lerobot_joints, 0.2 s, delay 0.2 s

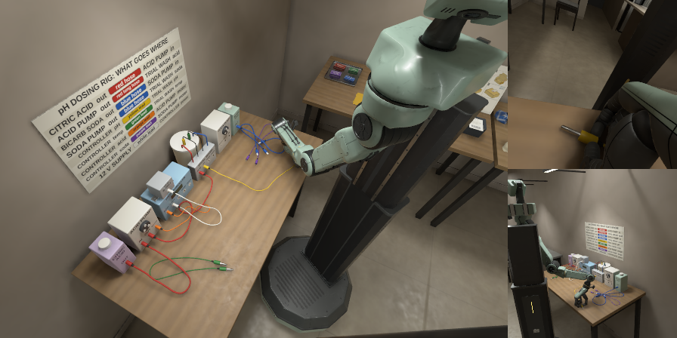R joints 105 22 57 -24 -107 162, -143 -393 856, -23 -8 -97, -11 99 -5, 0, tips 22 42 128, 25 69 129, 8 53 80, -13 49 72. Torso joints 830. Base. Camera 629 222 1976, -37 -50 -78, -82 57 3
{"j1.pos": 105.5, "j2.pos": 21.9, "j3.pos": 57.3, "j4.pos": -23.7, "j5.pos": -106.8, "j6.pos": 161.8, "grip.pos": 0, "thumb_x.pos": 22.3, "thumb_y.pos": 41.6, "thumb_z.pos": 127.6, "index_x.pos": 24.5, "index_y.pos": 68.8, "index_z.pos": 129.3, "middle_x.pos": 8.4, "middle_y.pos": 52.6, "middle_z.pos": 79.9, "ring_x.pos": -13.3, "ring_y.pos": 48.9, "ring_z.pos": 71.6, "t1.pos": 830.4, "forward.pos": 0.0, "left.pos": 0.0, "turn_left.pos": 0.0}

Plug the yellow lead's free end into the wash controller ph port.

{"j1.pos": 104.9, "j2.pos": 20.2, "j3.pos": 63.6, "j4.pos": -24.3, "j5.pos": -110.4, "j6.pos": 159.8, "grip.pos": 0, "thumb_x.pos": 23.5, "thumb_y.pos": 48.7, "thumb_z.pos": 124.7, "index_x.pos": 25.9, "index_y.pos": 62.4, "index_z.pos": 126.3, "middle_x.pos": 8.4, "middle_y.pos": 53.7, "middle_z.pos": 75.9, "ring_x.pos": -13.3, "ring_y.pos": 50.2, "ring_z.pos": 68.1, "t1.pos": 830.3, "forward.pos": 0.1, "left.pos": 0.0, "turn_left.pos": 0.0}
